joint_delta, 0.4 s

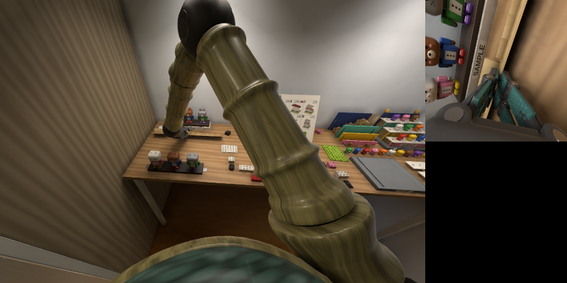R joints 128 -10 16 98 -106 -33 44, 886 -48 797, 66 -26 -70, -66 25 -71, 6. Torso joints 520. Base. Head -16 41. Camera 131 -24 1376, 72 -21 -66, -28 -96 0

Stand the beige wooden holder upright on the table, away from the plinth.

R503496504516484494524513 B500500500 E501500
